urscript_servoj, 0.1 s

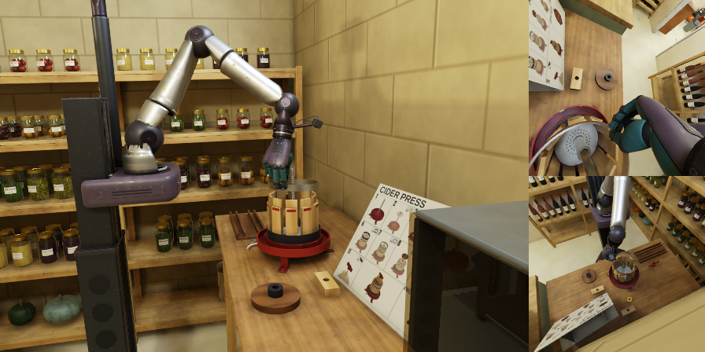R joints -19 35 -40 101 7 60 101, 468 -118 259, 13 32 -94, -53 -78 -33, 0, tips 16 41 123, 22 55 124, 6 55 124, -10 43 56, -22 42 51. Torso joints 815. Base. Camera 199 -1204 515, 19 96 -20, 98 -20 -3
servoj([-0.3324, 0.6070, -0.7053, 1.7654, 0.1198, 1.0441, 1.7574])
rq_move(255)
set_thumb([0.016, 0.041, 0.123])
set_index([0.022, 0.055, 0.124])
set_middle([0.006, 0.055, 0.124])
set_ring([-0.010, 0.043, 0.056])
set_little([-0.022, 0.042, 0.051])
set_torso([0.815])
set_base([0.000, 0.000, 0.0000])

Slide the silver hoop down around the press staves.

servoj([-0.3249, 0.6339, -0.6915, 1.7792, 0.1362, 0.9988, 1.7589])
set_thumb([0.018, 0.054, 0.118])
set_index([0.022, 0.050, 0.122])
set_middle([0.006, 0.051, 0.123])
set_little([-0.021, 0.041, 0.051])
